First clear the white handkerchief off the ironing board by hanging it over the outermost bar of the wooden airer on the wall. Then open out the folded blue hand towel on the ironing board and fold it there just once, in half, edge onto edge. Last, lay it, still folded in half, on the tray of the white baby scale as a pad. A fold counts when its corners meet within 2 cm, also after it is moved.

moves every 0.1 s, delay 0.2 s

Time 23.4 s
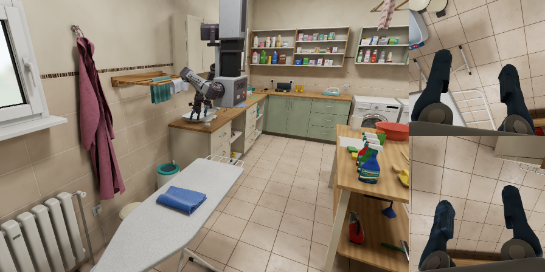C520 R499640768481597517498483598054e522542793 L476640727476597507585517549054e466543694

R514548498491521495500 L514548498500479490500
R514548498491521495500 L514549498500479491500
R514547499492520495500 L514549498500479491500e494547500
R514547498492520495500 L514548498500480490500
R513541498493518495500 L512542499500482491500
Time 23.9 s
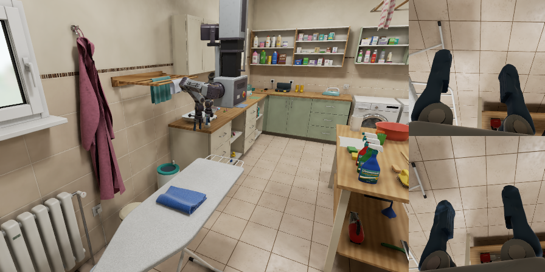C520 R506663767494600507532495595054e519561798 L483664726491600501565506576054e463561699

R508526499495512497500 L507526499
L503511499500495498500
L501502500
hold
hold
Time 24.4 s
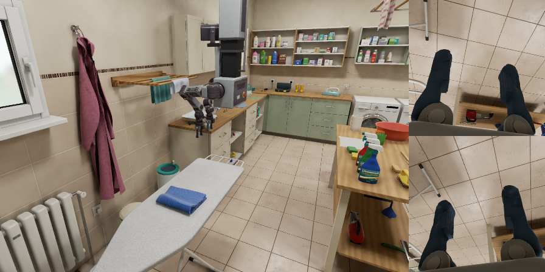C520 R510676766500600500549500587054e521574800 L487677726500600499549501587054e462576699

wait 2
R500500500 B499502500
B496506500
B493511501
B490517501
B487522501
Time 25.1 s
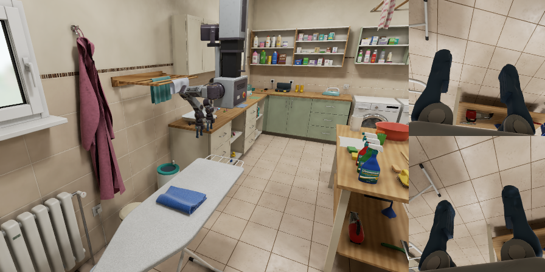C520 R510676765500600500549500587054e521574799 L487677724500600500549501587054e463576698

B484527501
B481531501
B478535501
B475540502
B473544502
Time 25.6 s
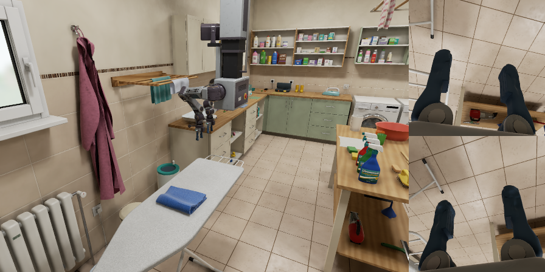C520 R510676749500600500549500587054e521574785 L487677708500600499549501587054e463576683

B471548502
B469551502
B467554503
B465557503
B464559503
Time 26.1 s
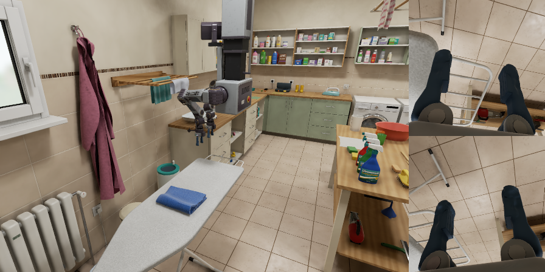C520 R511676723500600500548500588054e522574757 L488677682500600499548501588054e464576655

B463561502
B462563502
B461564503
B460564503
B460564503
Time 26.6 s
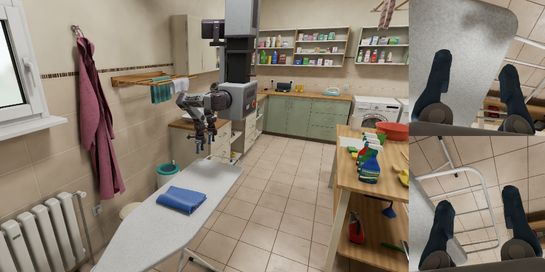C520 R512676681500600500547500588054e522574720 L490677640500600499547501588054e466576617

B460565503
B461565503
B461563503
B462561503
B463560502
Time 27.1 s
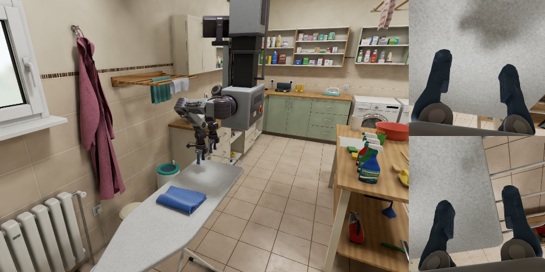C520 R513676641500600500546500589054e524574679 L492677599500600499546501589054e468576576

B465558502
B466556502
B468553503
B470549502
B472545502
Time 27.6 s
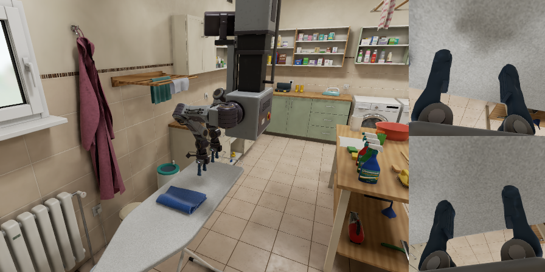C520 R516676604500600500546500589054e525574642 L495677563500600499546501589054e471576538

B474541502
B477538502
B480533501
B483529501
B485524501
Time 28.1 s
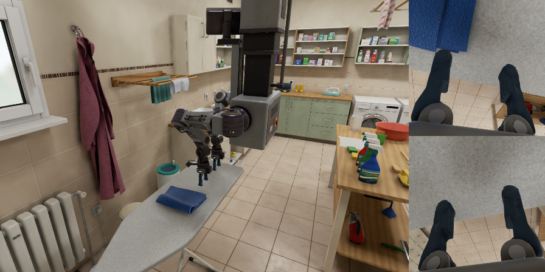C520 R517676578500600500545500589054e527574614 L496677536500600499545501589054e473576510

B488519501
B492513501
B495508501
hold
hold
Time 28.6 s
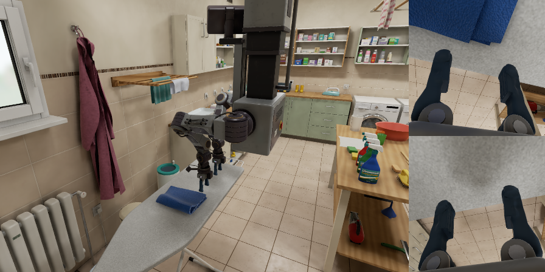C520 R518676565500600500545500590054e528574600 L497677524500600499545501589054e474576496

hold
hold
hold
hold
L493510497499501500500
L486519493499502501500
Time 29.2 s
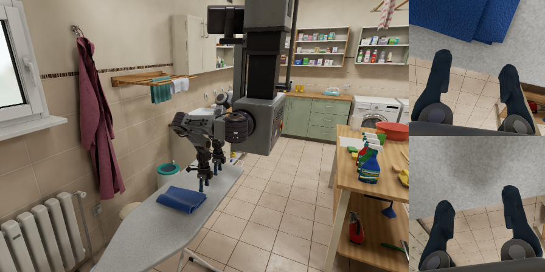C520 R518676565500600500545500590054e528574599 L497677523500600499545501589054e475576495

L480526490498503501500
L479527490
L482525492499502501500
L487522494499502501500
L493517496
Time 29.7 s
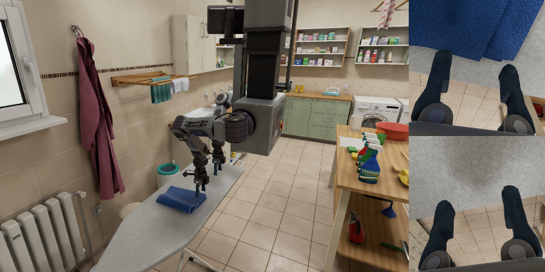C520 R518676565500600500545500590054e528574599 L492685521499600497547503588054e475581494

L497513499500501500492
L499508500
L499503500500500500485
hold
L499500501500500500490
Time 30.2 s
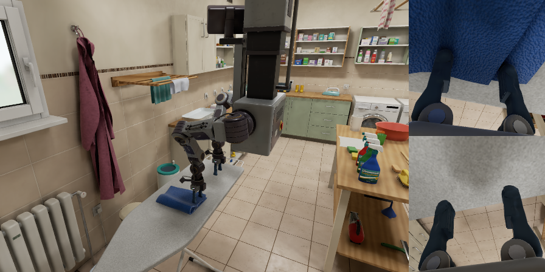C520 R518676565500600500545500590054e528574599 L488692519499600496549504587048e476586494

hold
L498501500501500500490
L498501499500500500490
L497501498500499500490
L498501498500499500490
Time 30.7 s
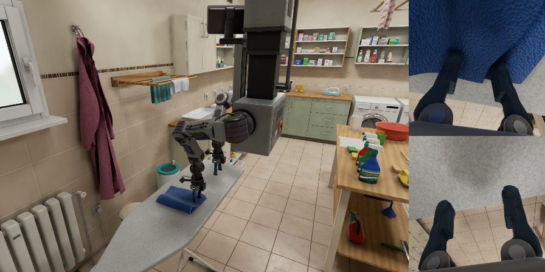C520 R518676565500600500545500590054e528574599 L488692519499600497549504587028e476586494

L498501498500500500490
L498501498
L498502498500500500493
L498502498500500501493
L498502497500500500495
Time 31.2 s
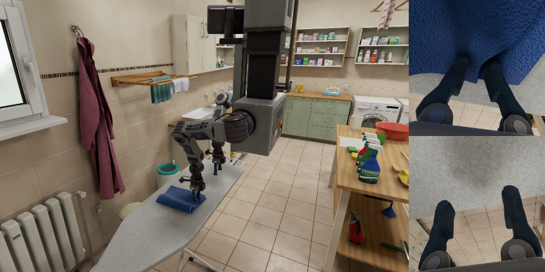C520 R518676565500600500545500590054e528574599 L488692519499600497549503587013e475586493

L499501498500500500500
hold
L500500499
L500498499
L499493497
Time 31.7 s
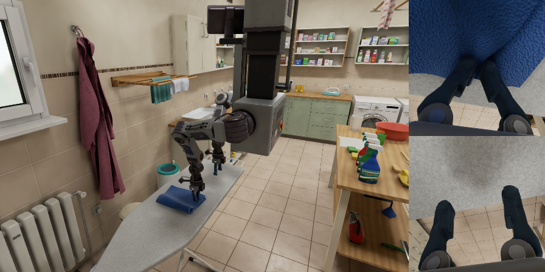C520 R518676565500600500545500590054e528574599 L487693519499600497549503587004e475586493

L498488495
L497484495
L497483495
L498488497500500500495
hold
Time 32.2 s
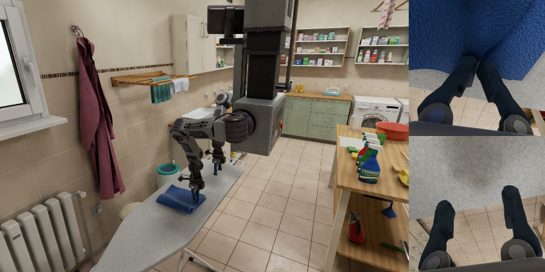C520 R518676565500600500545500590054e528574599 L486688518498600497549503587002e474583492

hold
hold
hold
hold
hold
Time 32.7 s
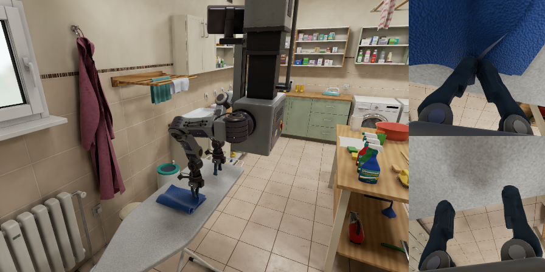C520 R518676565500600500545500590054e528574599 L486686517499600497549503587001e472580491

L501501502501499500540
L502503503502498499540
L502504504502498499540
L502505504502498499540
L502503503501498499540
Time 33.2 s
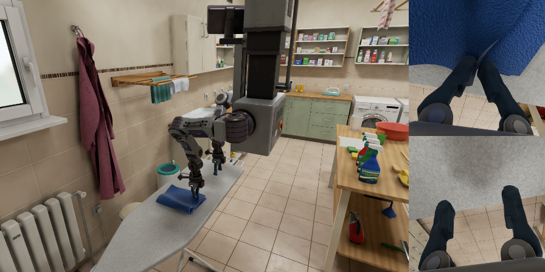C520 R518676565500600500545500590054e528574599 L486687518499600498547502588006e472581491

L501502502501499499537
hold
hold
hold
hold
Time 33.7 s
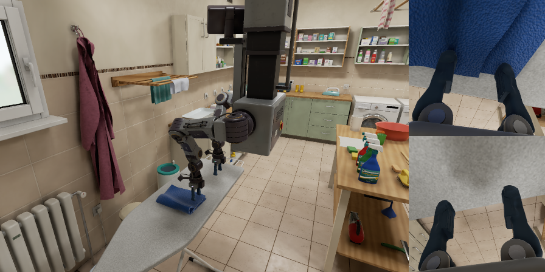C520 R518676565500600500545500590054e528574599 L487688519500600500546500589048e473582491

hold
L500503493501499500506
L500507487501497500500
L500509486501497499500
L500509491
L500509496
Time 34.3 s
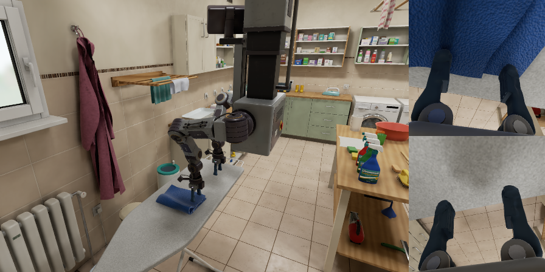C520 R518676565500600500545500590054e528574599 L487688518500600501545499589054e472583489

L500509498
L500506499
hold
hold
L500502499498500502494
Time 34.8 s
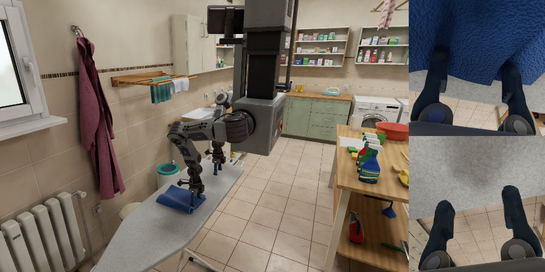C520 R518676565500600500545500590054e528574599 L487692514501600501543498590060e472585488

L500503499495500503490
L500502499495500503490
L499501499497499501490
L499500500499499500490
L499500501500500500490
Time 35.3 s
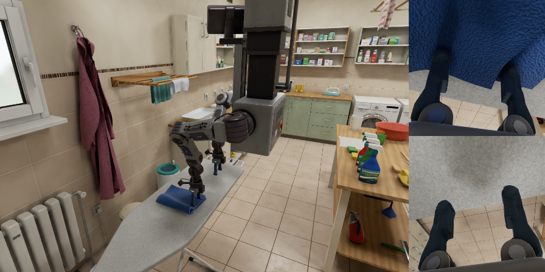C520 R518676565500600500545500590054e528574599 L487693514498600497544503590057e473586490

L499500501500500500490
L498501501500500500490
L497501500500500500490
L497501499500500500490
L497501498500500500490
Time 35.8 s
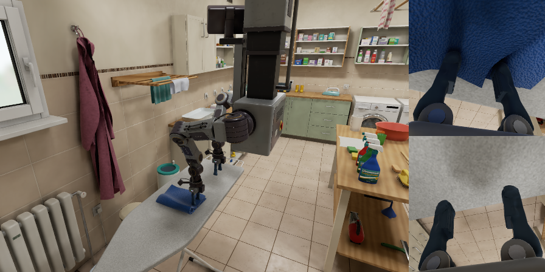C520 R518676565500600500545500590054e528574599 L486692515498600496543504590035e473586491

L498501498500500500490
L498501499501500500490
L499502500501500500491
L498502499501500500493
L498502499501500499495
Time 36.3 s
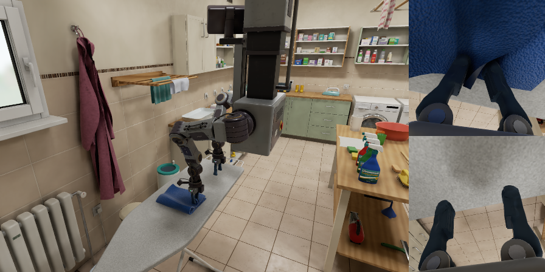C520 R518676565500600500545500590054e528574599 L486692514499600497543504590014e473586490

hold
hold
L499502498
hold
hold
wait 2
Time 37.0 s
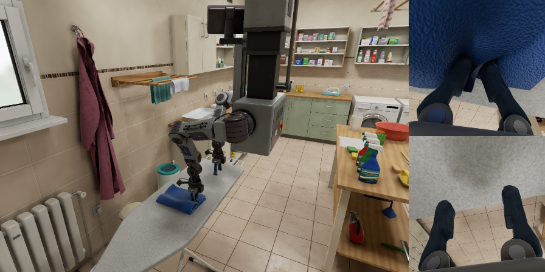C520 R518676565500600500545500590054e528574599 L485692515499600498543502590006e473585489

L499497497
L498491496
L497486494501500500490
L497484494
L498484494e493487492
L498485496e494490492
L499489497
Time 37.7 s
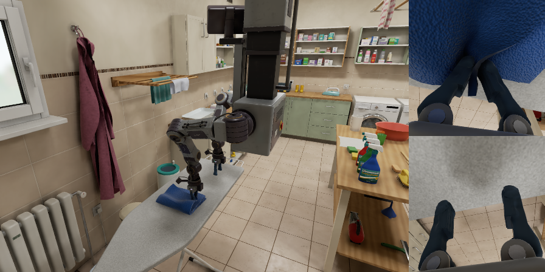C520 R518676565500600500545500590054e528574599 L485689513499600499544501590003e471581488

hold
hold
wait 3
R499500498 L498498498
R495500490 L489486489500501500500
R490500480500501500500 L479473478500502500500
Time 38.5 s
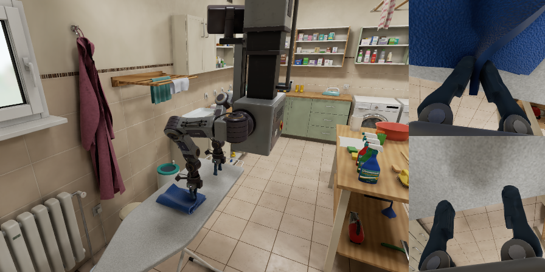C520 R518676565500600500545500590054e528574599 L484684512499600499543501590002e469578485

R483502469 L474468472501503499500
R479504463500501500500 L475471473
R475507456500501500500 L480479478
R472509452 L483485481
R470510448 L485489483
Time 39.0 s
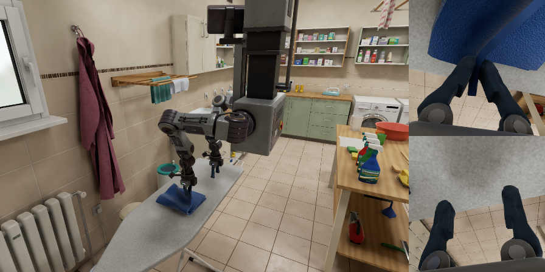C520 R514676558500600500545500589054e522576592 L478675505500600500545500589002e464568476

R469510447 L486491484
R469510447 L485492485
R471510450 L487492486
R480507465 L491494490
R490503482
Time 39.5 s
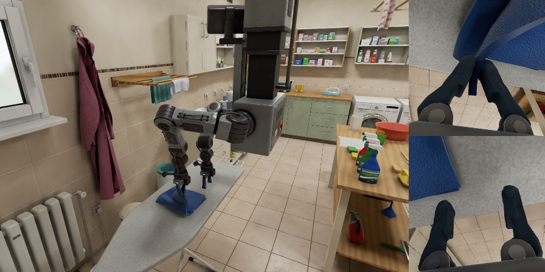C520 R500681534500600500546500589054e514583570 L470669496500600500546500589002e463562467

L499500500
hold
hold
hold
hold
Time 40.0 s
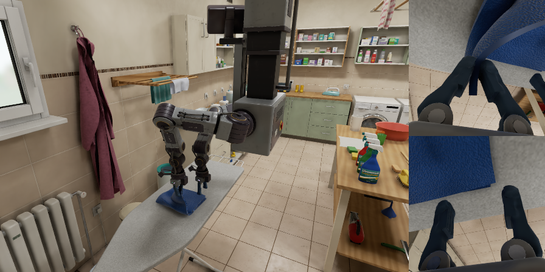C520 R495682525500600500546500589054e513585561 L467667494500600500546500589002e463561465

R500501501
hold
R500501501
hold
hold
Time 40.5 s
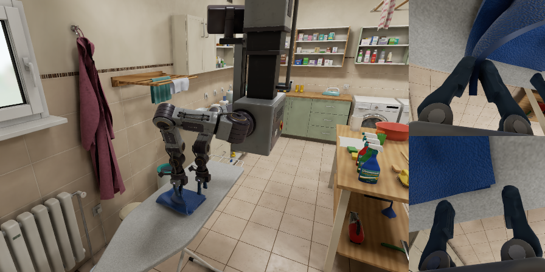C520 R495683525500600500546500589054e513585561 L467667494500600500546500589002e463561465

R494511504497501501503e504510508
R489521508495503503503
R488526510494503503503
R490524508495503503500
R494519504
R497515502499501501492
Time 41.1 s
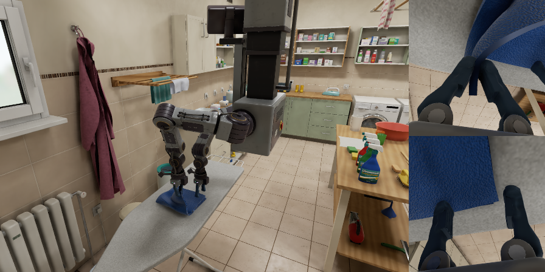C520 R492688528498600496548505588057e515590563 L467667494500600500546500589002e463561465

R499509500
R499504500500500500485
R499500501502500499500
R500499502503500498490
R501499501503500499490
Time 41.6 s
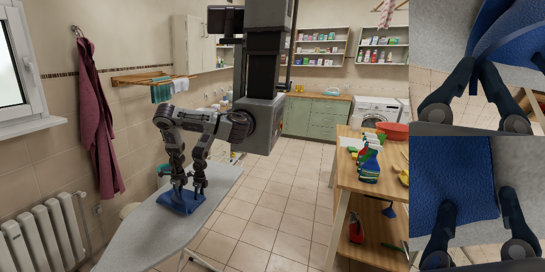C520 R490694528496600493549508587044e516594563 L467667494500600500546500589002e463561465

R500500500502500499490
R500501499501500500490
R499501498500500500490
R499501498500500500490
R499501498500500500490
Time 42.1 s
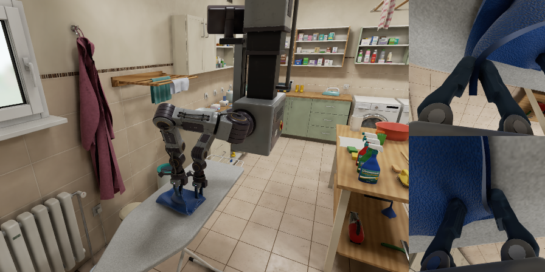C520 R490694528498600496549505587022e516594561 L467668494500600500546500589002e463561465

R499501499
R500502500501500499494
R500502500502500499494
R500502500504500498495
hold
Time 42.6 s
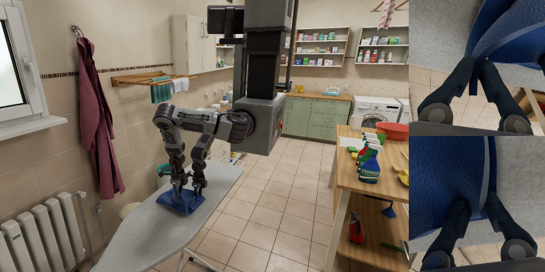C520 R489694527498600495549505587008e516594560 L467667494500600500546500589002e463561465

R502501503
R502501503
R502500503
R501495503
R501489503
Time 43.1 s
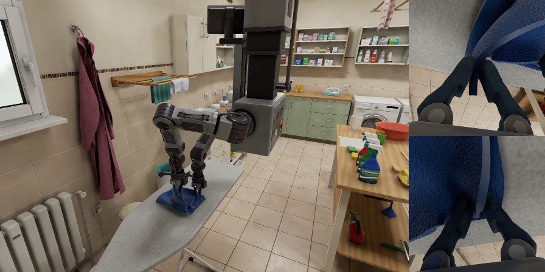C520 R489693527499600498549502587004e516594557 L467667494500600500546500589002e463561465

R501484502
R501483501
R500487499
hold
hold
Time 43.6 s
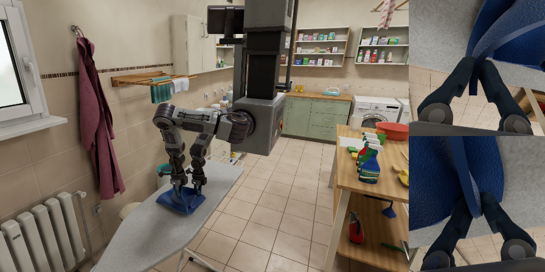C520 R490688528499600499549502587003e515591560 L467667494500600500546500589002e463561465

R500500500
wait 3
R498484492500499500500 L498492498
R495468484501497499500 L497484497
R493457482501494499500 L496479495500503500500
R495456488501491499500 L496479495500506500500
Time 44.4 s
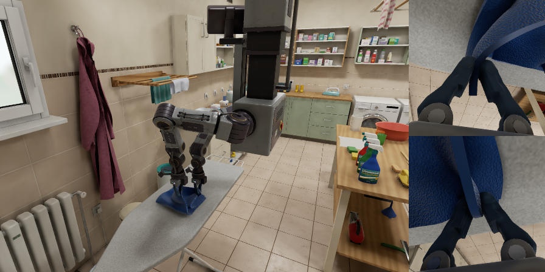C520 R490686527499600499549501587003e514589560 L467667494500600500546500589002e463560465

R499458500501486500500 L497481495500512500500
R501461511501482500500 L496482495500517500500
R502463518500479500500 L496483494500521500500
R503464521500477499500e502467525 L496483494499523500500
R503465523500477499500e505469524 L496482495499523500500e505485492
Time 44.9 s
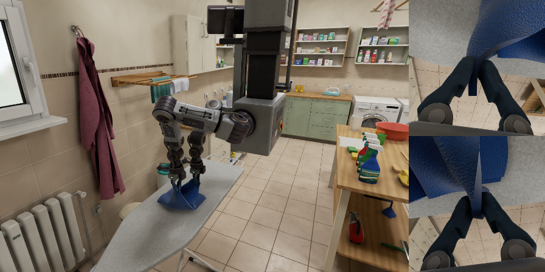C520 R488669523500600500538500593003e511575561 L466659492500600500554500584002e464552461

R504465523500477499500e507469523 L496481496500523500500e506484492
R504467525501477500500 L495479496500523500500e507483491
R504467526500477500500 L494477496500523500500
R504469527500477499500 L494474497499523500500
R504469528500477499500 L493473498499523500500
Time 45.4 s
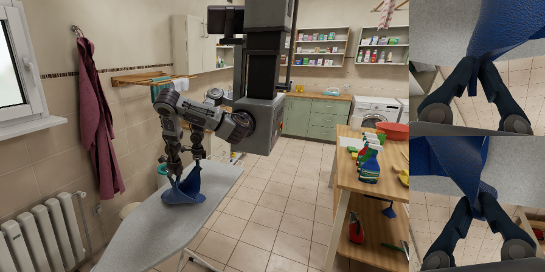C520 R489652533500600500501500600003e514560571 L464650490500600500581500558002e467545457

R505470528500477499500 L493472498500523500500
R505470529500477500500 L493472498500522499500
R504470529501477500500 L492472499500522499500
R503470531501477500500 L491471500499523500500
R503469534501477500500 L488470501500523501500
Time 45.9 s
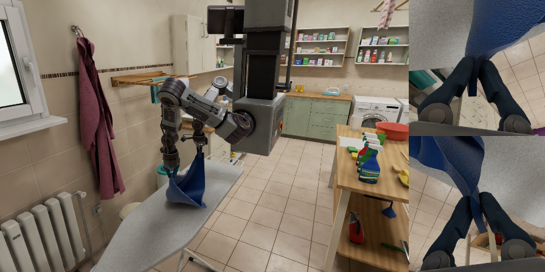C520 R491639546500600499467501594003e520547581 L461638488500600500596500527002e472535454

R503468536501478501500e526477520 L487470502500523502500
R503468539502478501500e529478520 L484469503500522502500
R502468542502478502500 L483468504500522502500
R502468544503477502500 L482467504500522503500
R502467544503477502500 L482467504501523503500
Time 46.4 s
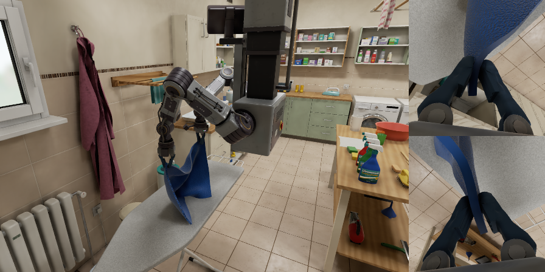C520 R493625561498600501437498578003e531536589 L456625489498600501600502493002e478527452

R502467544503477502500 L481468505501523503500
R501469541502479502500 L482470505500521503500
R501478529502485501500 L487479503500515502500
L494489501
R500498504
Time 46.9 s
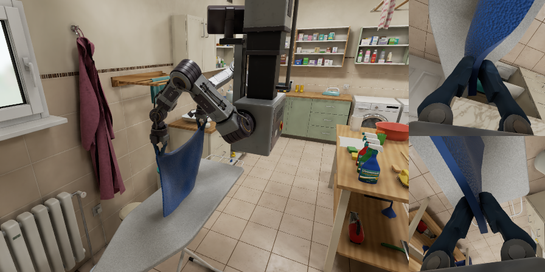C520 R494611580494600503415494552003e546528595 L448611491495600503591506460002e484521452

hold
hold
hold
hold
hold
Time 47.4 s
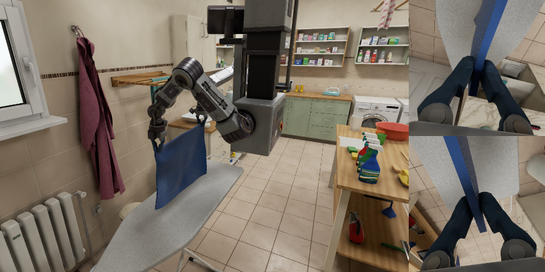C520 R494608583494600503411493545003e548526595 L446608491494600504588507454002e485520452

hold
hold
hold
hold
hold
